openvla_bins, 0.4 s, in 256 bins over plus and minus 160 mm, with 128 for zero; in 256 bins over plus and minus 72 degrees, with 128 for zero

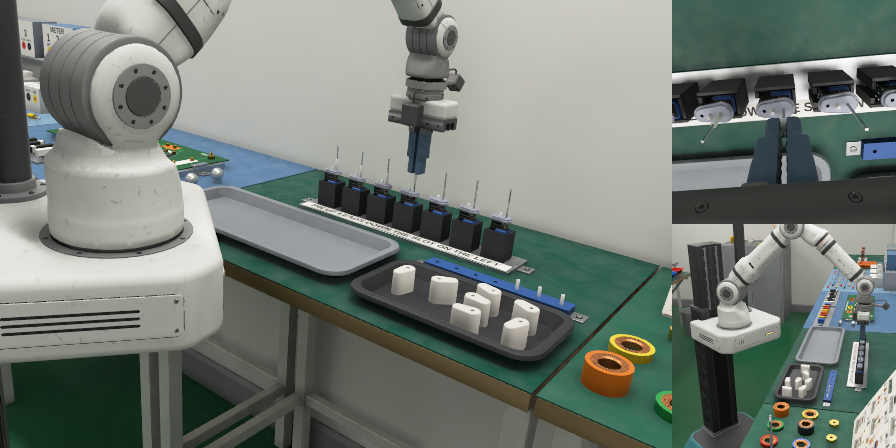R 143 -102 1165, -7 94 33, 77 26 -58, 4. Base. Camera 1212, 7 -94 -33

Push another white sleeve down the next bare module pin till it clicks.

127 144 134 128 128 128 0 128 128 128
